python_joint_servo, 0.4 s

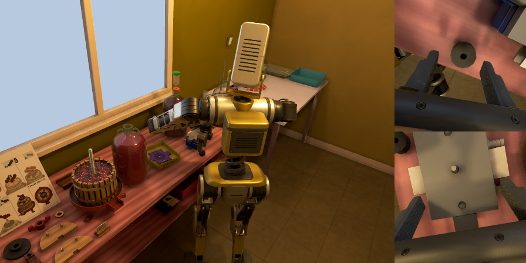R joints 62 -14 -64 34 -105 87 -97, 450 117 83, -33 28 -90, 65 76 0, 103. L joints 41 38 -75 124 46 -99 -41, 292 122 61, 3 6 -100, 87 -50 0, 57. Torso joints 442. Base. Camera -1074 324 999, 85 -10 -52, -8 -99 7
right.servo_j([1.088, -0.251, -1.123, 0.595, -1.837, 1.522, -1.700])
right.gripper.move(0.103)
left.servo_j([0.710, 0.655, -1.310, 2.166, 0.809, -1.733, -0.722])
left.gripper.move(0.057)
torso.move(0.442)
base.move(0.000, 0.000, 0.000)

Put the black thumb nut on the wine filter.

right.servo_j([1.138, -0.205, -1.102, 0.691, -1.807, 1.597, -1.639])
left.servo_j([0.666, 0.642, -1.353, 2.061, 0.736, -1.632, -0.765])
